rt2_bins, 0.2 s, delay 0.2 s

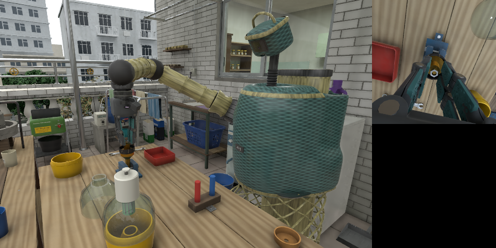R 700 0 146, 0 0 -100, 98 17 0, 22. Camera 776 768 390, -36 -90 -25, -93 37 0

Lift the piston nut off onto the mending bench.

0 129 128 127 128 128 46 204
